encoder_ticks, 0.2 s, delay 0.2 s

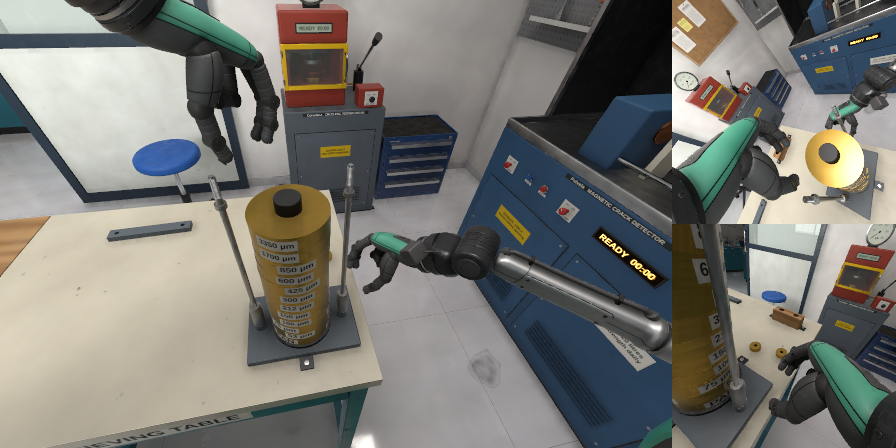R joints 19 62 -32 123 56 -40 39, 451 -134 866, -1 48 -88, 97 22 12, 43, tips 14 18 124, 24 76 125, 7 76 125, -10 40 66, -21 39 60. L joints 85 30 -44 112 74 -99 29, 445 29 1163, -1 -2 -100, -75 66 -1, 42, tips 15 -18 124, 23 -75 125, 6 -75 125, -10 -40 62, -22 -39 57. Torso joints 252. Base. Camera 136 -17 1311, 72 -15 -68, -18 -98 2
2259,2750,1688,3445,2683,1591,2492,43,14,18,124,24,76,125,7,76,125,-10,40,66,-21,39,60,3014,2390,1551,3323,2889,921,2380,42,15,-18,124,23,-75,125,6,-75,125,-10,-40,62,-22,-39,57,252,0,0,2048

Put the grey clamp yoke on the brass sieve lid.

2406,2690,1612,3328,2856,1529,2173,43,15,17,124,24,76,125,7,76,125,-10,40,66,-21,39,59,2923,2505,1540,3312,2821,1009,2348,42,15,-17,124,23,-75,125,6,-75,126,-10,-40,65,-21,-39,59,252,0,0,2048
